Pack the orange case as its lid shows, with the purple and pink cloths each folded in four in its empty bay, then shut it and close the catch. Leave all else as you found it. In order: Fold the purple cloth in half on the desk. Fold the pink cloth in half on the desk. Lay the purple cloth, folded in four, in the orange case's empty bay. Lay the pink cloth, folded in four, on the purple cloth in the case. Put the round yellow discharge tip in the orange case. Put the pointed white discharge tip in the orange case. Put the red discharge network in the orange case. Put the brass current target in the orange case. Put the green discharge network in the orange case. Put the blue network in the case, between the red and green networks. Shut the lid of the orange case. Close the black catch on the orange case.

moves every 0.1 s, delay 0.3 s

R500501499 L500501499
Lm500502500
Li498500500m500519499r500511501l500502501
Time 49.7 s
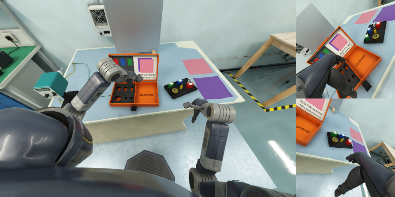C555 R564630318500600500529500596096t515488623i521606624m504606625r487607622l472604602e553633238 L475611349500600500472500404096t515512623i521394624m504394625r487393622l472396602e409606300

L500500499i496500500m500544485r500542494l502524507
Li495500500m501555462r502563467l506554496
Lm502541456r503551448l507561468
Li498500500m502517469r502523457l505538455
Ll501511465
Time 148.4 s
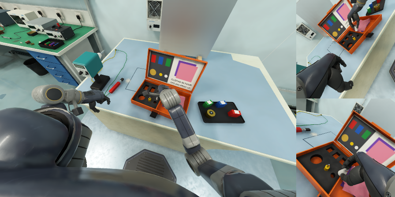C555 R512632345488598517517485597012t515533624i523559625m507560625r490543556l478542551e552629256 L435619320500600500433500425034t515486624i515420626m507456574r490460566l478461559e418626255

R501506499t501515495i499493498
hold
R501502500
hold
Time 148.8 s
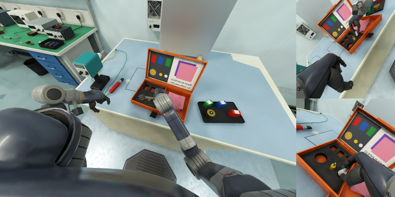C555 R510637345489598518519485597012t515533624i524559625m507560625r490543556l478542551e552629254 L435619320500600500433500425034t515486624i515420626m507456574r490460566l478461559e418626255

hold
hold
R501502499
R501504498501500499500
R502505497
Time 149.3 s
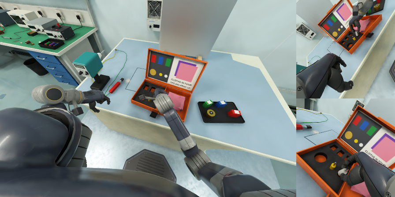C555 R511637345489598518519485597012t515533624i524559626m507560625r490543556l478542551e552629254 L435619320500600500433500425034t515486624i515420626m507456574r490460566l478461559e418626255

hold
R501503499
R500504500498500498500
R499506502495500496500
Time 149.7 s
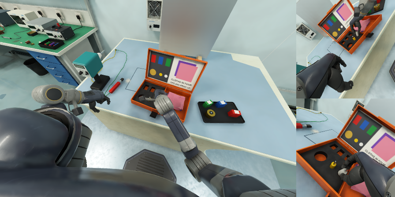C555 R511639344489598518518484597012t515533624i524559626m507560625r490543556l478542551e552630252 L435619320500600500433500425034t515486624i515420626m507456574r490460566l478461559e418626255

R497506503494500496500
R498504502495500497500
R500501500498500499500
hold
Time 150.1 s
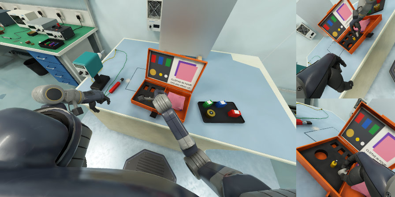C555 R511641345494599513518489598012t515533624i524559626m507560625r490543556l478542551e551629256 L435619320500600500433500425034t515486624i515420626m507456574r490460566l478461559e418626255

hold
R498507502495500496500t501511497i499495499m499494498
R497511504490500493500t500504499i500498499m500498499
R498507503493500495500t500499500i500501500m500501500
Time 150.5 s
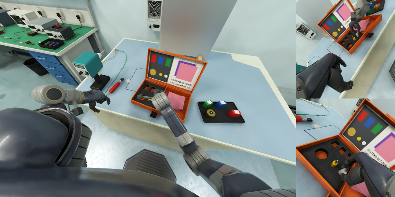C555 R511641345495599510518491598012t515533624i524559626m507560625r490543556l478542551e551628257 L435619320500600500433500425034t515486624i515420626m507456574r490460566l478461559e418626255

Rt500498500i500502500m500502500
Rt500497500i500503500m500503500
R501496499t500496500i500504500m500504500
R504478499t500489500i500513500m500511500r500500503l500498503
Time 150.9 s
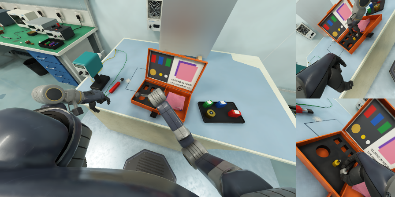C555 R510644346501600501517499598016t515531624i524561626m506562626r490543556l478542551e549625263 L435619320500600500433500425034t515486624i515420626m507456574r490460566l478461559e418626255

R510462498t500488500i499514500m500512500r500499504l500499503
R527469495r500498507l501498506
R544487492r500499504l501499504
R552498490r500501503l500500503
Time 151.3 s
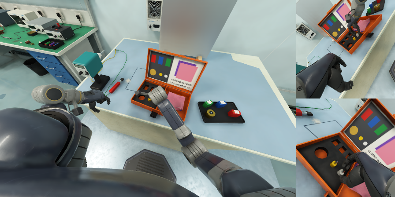C555 R513633346501600502517498599039t515520625i524574626m506574626r490542559l478541554e549624266 L435619320500600500433500425034t515486624i515420626m507456574r490460566l478461559e418626255

R553500490499501500500r500500502l500500502e518508482
R553501491
R553501491r500500502
R552502490500500500500r500500502l500500501
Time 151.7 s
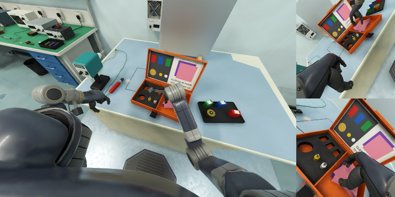C555 R536631342501600501518499598044t515517624i523577626m506576626r490541564l478540558e556627260 L435619320500600500433500425034t515486624i515420626m507456574r490460566l478461559e418626255

R552501490r500499501
R553501490r500499501
R553502491l501499501
R553501491
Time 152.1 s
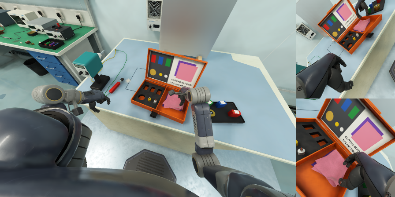C555 R556631338501600501518499598045t515517624i523577626m506576626r490541566l478540559e560629252 L435619320500600500433500425034t515486624i515420626m507456574r490460566l478461559e418626255

R553501490
R552501490499500500500
R552501491
R553501491500501500500
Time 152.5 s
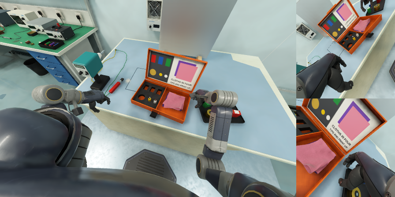C555 R580631334501600501518499598045t515517624i523577626m506576626r490540566l479539560e564630250 L435619320500600500433500425034t515486624i515420626m507456574r490460566l478461559e418626255

R553501491
R552502490500500500500
R552501490
R552501490
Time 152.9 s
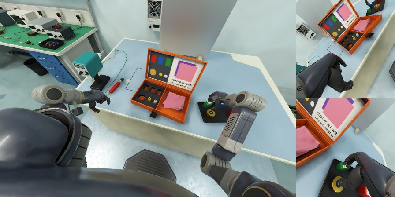C555 R606632330500600500518500598045t515517624i523577626m506576626r490540566l479539560e570628252 L435619320500600500433500425034t515486624i515420626m507456574r490460566l478461559e418626255

R552501491500501500500
R552501491
R549501491
R530501494
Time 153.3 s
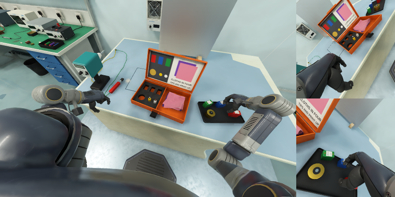C555 R626632326500600500518500598045t515517624i523577626m506576626r490540566l479539560e579623255 L435619320500600500433500425034t515486624i515420626m507456574r490460566l478461559e418626255

hold
R500500499
hold
hold
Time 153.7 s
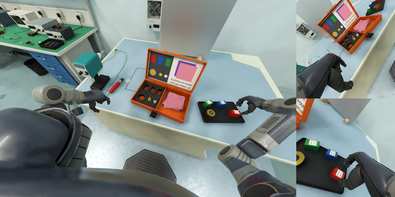C555 R639632324499600500519500598045t515517624i523577626m506576626r490540566l479539560e586619256 L435619320500600500433500425034t515486624i515420626m507456574r490460566l478461559e417626255

hold
R499515499t500505500i500494500m500494500
R499527499
R499528499t500505500i500494500m500494500
R499520500t500504500i500494500m500494500
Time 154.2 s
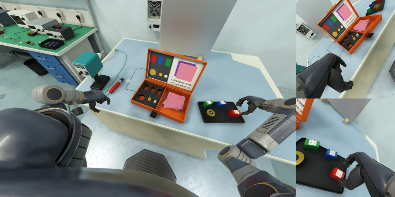C555 R639634323500600500519500598042t515518624i523575626m506575626r490540566l479539560e585620256 L435619320500600500433500425034t515486624i515420626m507456574r490460566l478461559e418626255

R499511500t500504500i500494500m500494500
Rt500504500i500494500m500494500
R500501499t499500500i500493500m500499500
Rt500504499i500497499m500497499
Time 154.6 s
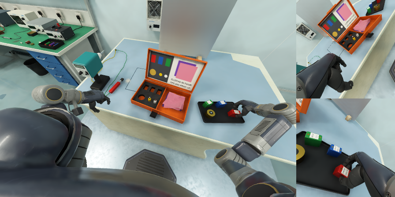C555 R639643324500600500519500598028t515523625i523566626m506566626r490540566l479539560e582622254 L435619320500600500433500425034t515486624i515420626m507456574r490460566l478461559e418626255

Rt501511497i500496498m500495497r500500498l500501498
Rt502517496i499495498m500493497r500500497l501500497
Ri499494498l501500497
Ri499493498r500500497l501500497
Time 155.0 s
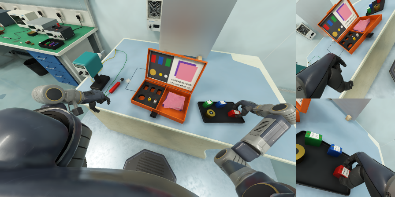C555 R639643323500600500519500598026t515523624i524565626m506565626r490540566l479539559e582622254 L435619320500600500433500425034t515486624i515420626m507456574r490460566l478461559e418626255

Rr500500497
Rr500500497l500500498
R500496499r500500497l500500498
R500477499
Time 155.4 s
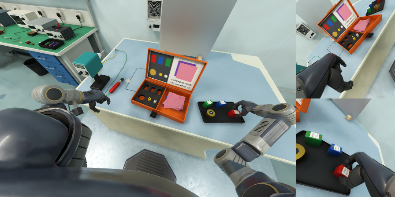C555 R639643323500600500519500598025t515524624i524565625m507565625r490540561l479539555e582622253 L435619320500600500433500425034t515486624i515420626m507456574r490460566l478461559e418626255

R498458500500499500500r500501497l500501498
R486458505500496500500
R472469510501493500500
R460484515501490500500r499501499l500501499
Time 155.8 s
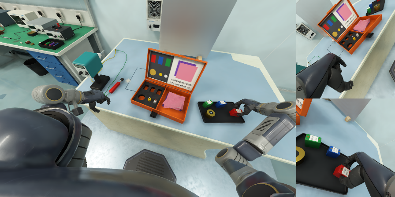C555 R639634323500600500518500598025t515524624i524565625m507565625r491540559l479540553e585620256 L435619320500600500433500425034t515486624i515420626m507456574r490460566l478461559e417626255

R453495518501488500500
R450501519502487500500
R450501518502487500500r500501499l500501499
R451500518502487500500
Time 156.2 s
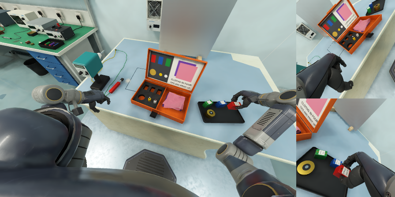C555 R623625330500600501504499600025t515524624i524565625m507565625r490541557l479541552e583620259 L435619320500600500433500425034t515486624i515420626m507456574r490460566l478461559e418626255

R450500519502487501500
R450501519501487501500
R450501518501487500500
R451501518502487500500
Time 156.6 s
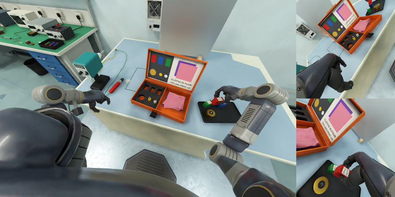C555 R601625339500600504484496599025t515525624i524565625m507565625r490542556l478542551e577622260 L435619320500600500433500425034t515486624i515420626m507456574r490460566l478461559e418626255

R451500518502487500500
R451500518502487500500
R450500518502487500500e495496510
R451500518502487500500
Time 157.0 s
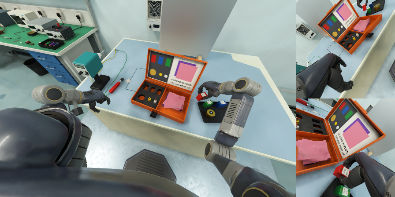C555 R579625347499600506465494593025t515525624i524565625m507565625r490542556l478542551e573622263 L435619320500600500433500425034t515486624i515420626m507456574r490460566l478461559e418626255

R451500518502487501500
R451501519502487501500
R451500519502487500500
R451500518502487500500
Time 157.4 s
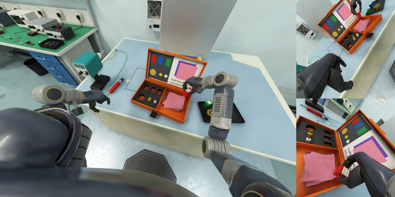C555 R557625356498600508447492584025t515525624i524565625m507565625r490542556l478542551e570620269 L435619320500600500433500425034t515486624i515420626m507456574r490460566l478461559e418626255

R450500518502488500500
R451500518502488500500
R451500518503487500500
R451500518503487501500
